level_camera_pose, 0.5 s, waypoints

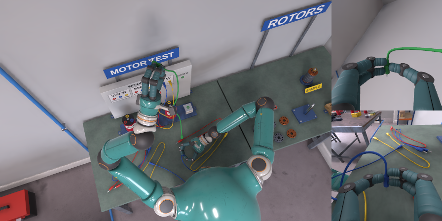R 19 1493 412, -76 50 -42, -48 1 88, 5, tips 0 -13 129, 12 9 130, -12 10 130. L -50 599 425, 26 -68 68, 26 73 63, 4, tips 0 12 130, 12 -7 130, -12 -10 131. Base. Camera 1548, -5 90 43, 100 5 0
R505873353424550458452501588005t500500500i500500500m500500500 L488650356526432568526573563004t500500500i500500500m500500500 B500500500

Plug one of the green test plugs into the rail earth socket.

R505873353424550458452501588000t500508496i500493497m500493496 L487650356526432569526573563000t500477482i500517489m500520487
